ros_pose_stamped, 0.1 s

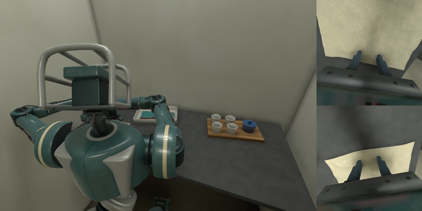R 380 158 20, 0 0 -100, -97 24 0, 44. L 430 341 19, 0 0 -100, -97 25 0, 44. Base. Camera -341 -263 635, 86 15 -49, 14 -99 -6
right_pose: {position: {x: 0.3802, y: 0.1576, z: 0.0203}, orientation: {x: 0.618, y: -0.786, z: -0.001, w: 0.001}}
right_gripper: {position: 0.0440}
left_pose: {position: {x: 0.4295, y: 0.3413, z: 0.0194}, orientation: {x: -0.612, y: 0.791, z: -0.001, w: 0.001}}
left_gripper: {position: 0.0441}
base: {forward: 0.0000, left: 0.0000, turn_left: 0.000}

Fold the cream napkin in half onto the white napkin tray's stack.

right_pose: {position: {x: 0.3810, y: 0.1581, z: 0.0153}, orientation: {x: 0.621, y: -0.783, z: -0.001, w: 0.001}}
left_pose: {position: {x: 0.4290, y: 0.3421, z: 0.0154}, orientation: {x: -0.615, y: 0.789, z: -0.001, w: 0.001}}
base: {forward: 0.0000, left: -0.0002, turn_left: 0.000}
